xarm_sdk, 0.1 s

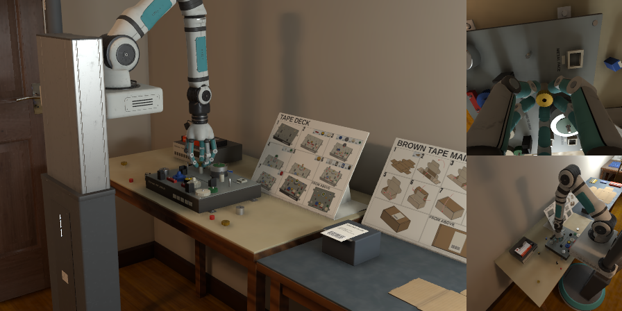R 391 12 892, 1 0 -100, 49 -87 1, 29, tips 0 -23 147, 22 -7 146, 14 19 147, -13 18 146, -22 -7 147. Base. Camera -816 -1682 1484, 60 75 -26, 78 -63 0
arm.set_servo_cartesian([391.2, 12.2, 892.4, 179.6, -0.2, 29.3])
arm.set_gripper_position(158)
arm.move_thumb(0.0, -22.6, 146.7)
arm.move_index(21.7, -6.9, 146.4)
arm.move_middle(13.6, 18.7, 146.8)
arm.move_ring(-12.9, 18.2, 146.2)
arm.move_little(-22.0, -6.9, 147.0)
base.move(0.0, 0.0, 0.0)

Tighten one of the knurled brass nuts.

arm.set_servo_cartesian([391.2, 12.7, 892.8, 180.1, 0.0, 54.3])
arm.set_gripper_position(161)
arm.move_thumb(0.0, -22.5, 146.7)
arm.move_index(21.2, -6.9, 146.8)
arm.move_middle(13.5, 18.7, 146.6)
arm.move_ring(-12.8, 17.9, 146.2)
arm.move_little(-21.3, -7.4, 147.1)
